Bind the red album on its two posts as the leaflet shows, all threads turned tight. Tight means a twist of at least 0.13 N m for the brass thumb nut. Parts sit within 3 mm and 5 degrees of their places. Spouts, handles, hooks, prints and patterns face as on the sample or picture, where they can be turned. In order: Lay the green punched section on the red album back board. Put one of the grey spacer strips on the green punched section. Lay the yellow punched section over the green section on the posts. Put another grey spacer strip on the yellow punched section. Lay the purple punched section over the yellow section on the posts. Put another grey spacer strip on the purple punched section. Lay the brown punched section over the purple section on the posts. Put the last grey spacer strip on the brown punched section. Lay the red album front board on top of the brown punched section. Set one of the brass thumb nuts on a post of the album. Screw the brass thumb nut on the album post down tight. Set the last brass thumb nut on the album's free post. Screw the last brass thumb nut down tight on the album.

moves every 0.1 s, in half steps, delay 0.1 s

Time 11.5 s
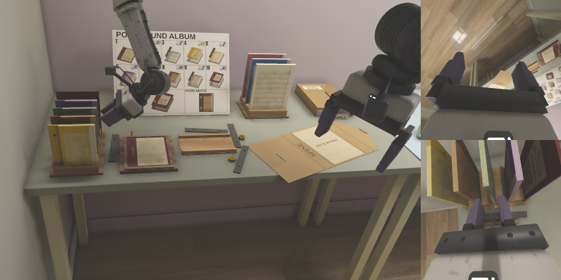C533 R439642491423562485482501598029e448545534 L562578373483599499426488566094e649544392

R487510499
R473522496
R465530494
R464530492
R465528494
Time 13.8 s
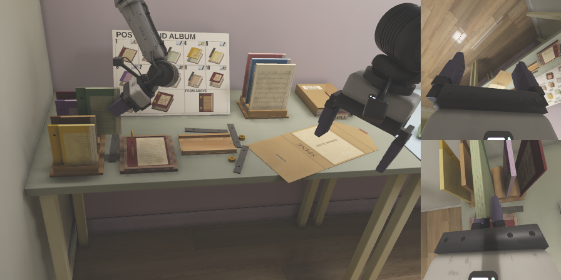C533 R449632493422562486482500598008e447542538 L562578373483599499426488566094e649544392

R568472508475502495500
R545490504467502493500
R529504500463502491500
R517508496460504490500
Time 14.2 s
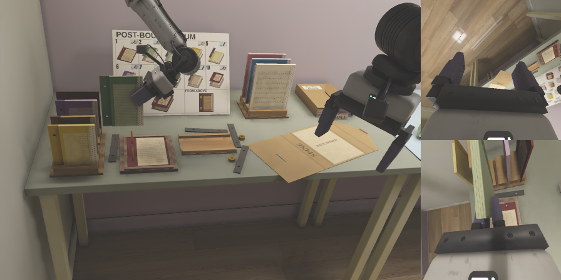C533 R461627494425562476484518597008e449543542 L562578373483599499426488566094e649544392

R517510496460504490500
R518510498460502490500
R518510498461502492500
R516510499461502492500
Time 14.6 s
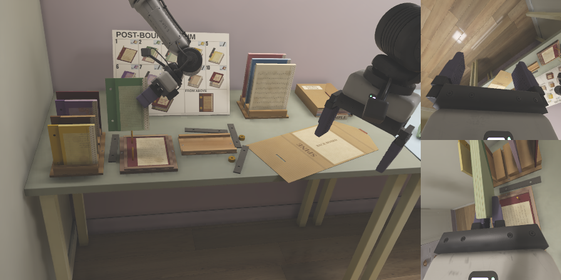C533 R464629494428558463488543590008e450544544 L562578373483599499426488566094e649544392

R516510499462502489500
R516512499462502489500e514514503
R516516499463502491500e518520498
R518520498461504492500
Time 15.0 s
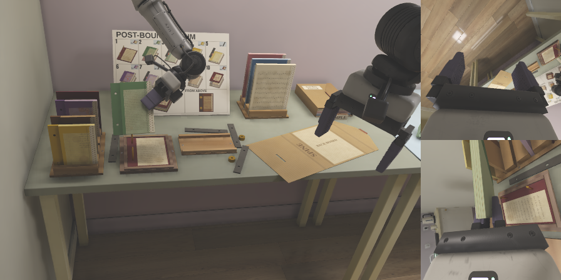C533 R468631494431550447494569573008e454548546 L562578373483599499426488566094e649544392

R517524501460504490500
R517526501460502490500
R516528499462502489500
R516528499463504491500
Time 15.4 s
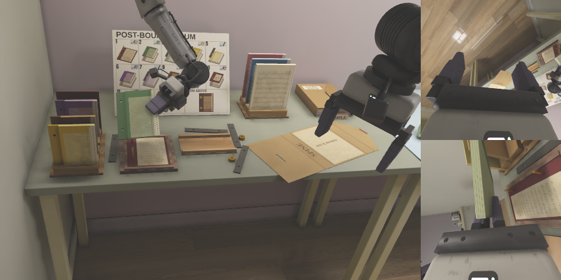C533 R472636493433538436500586551008e460554546 L562578373483599499426488566094e649544392

R516528499463504491500
R517528501460502490500
R516528502460502490500
R516530502463504491500
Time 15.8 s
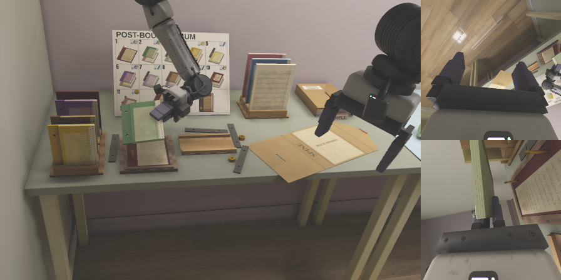C533 R475642493434524428508597525008e469562544 L562578373483599499426488566094e649544392

R514532500467504490500
R512532500477502494500
R506530501485502495500
R500520500
